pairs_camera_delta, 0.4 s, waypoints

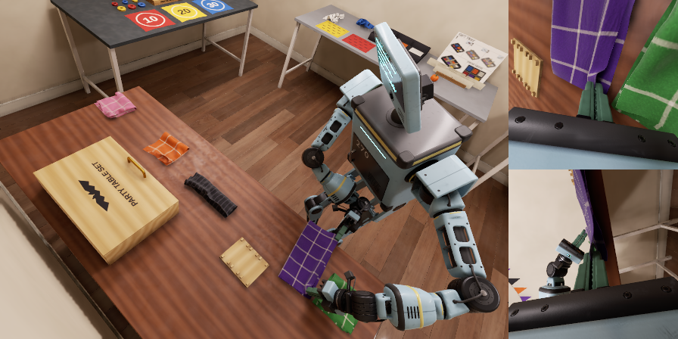R 350 289 1149, -64 59 -49, -9 57 81, 2. L 202 437 978, -60 15 78, 54 80 26, 2. Base. Camera 1005, 19 -62 -76

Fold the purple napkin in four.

R: position x=+0 y=+0 z=+0 rotation rx=+0.2 ry=-0.1 rz=+0.1 grip=+1 | L: position x=+0 y=+0 z=+0 grip=-2
